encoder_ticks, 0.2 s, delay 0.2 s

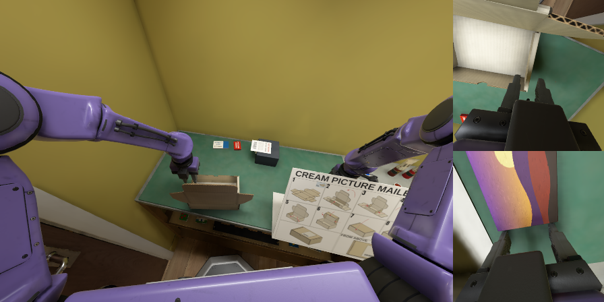R joints 133 30 -26 100 10 -31 -104, 402 -513 875, 0 0 -100, 95 -31 0, 70. L joints 140 3 24 111 -18 -42 -135, 451 114 966, 0 -1 -100, 12 99 -1, 30. Torso joints 806. Base. Head -5 50. Camera 127 -7 1518, 64 -6 -77, -9 -100 0
3561,2384,1754,3186,2160,1699,862,70,3644,2085,2318,3307,1840,1565,512,30,806,0,0,2048,1991,2617

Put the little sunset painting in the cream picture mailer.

3555,2344,1780,3213,2166,1719,890,70,3643,2086,2318,3306,1840,1564,511,30,806,0,0,2048,1991,2617
